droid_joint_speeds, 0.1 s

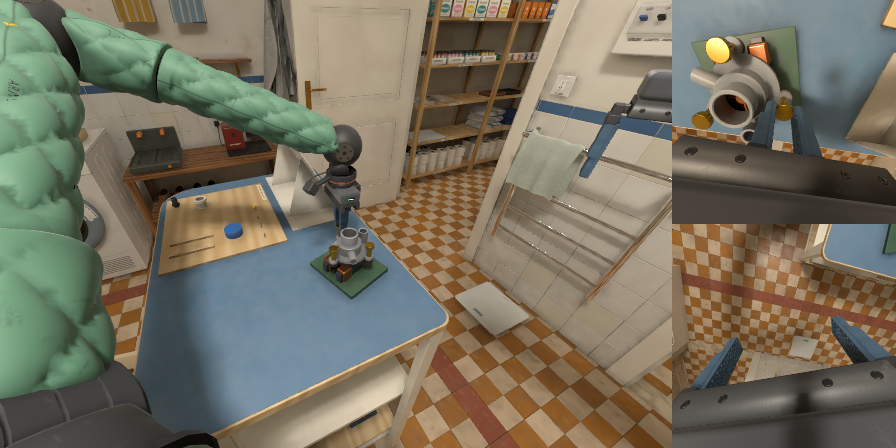R joints 111 51 -81 119 -66 105 -93, 598 -188 1215, 0 0 -100, 24 97 0, 110. L joints -48 130 42 122 106 -66 16, 650 273 964, 0 0 -100, 67 74 0, 20. Torso joints 597. Base. Head 26 36. Camera 141 39 1372, 73 35 -59, 44 -90 0

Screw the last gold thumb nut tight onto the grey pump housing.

[0.00, 0.00, 0.00, 0.00, 0.00, 0.00, 0.00, 0.00, -0.17, -0.11, 0.23, 0.00, -0.11, -0.15, -2.05, 0.89, 0.002, 0.000, 0.000, 0.00, 0.00, 0.00]
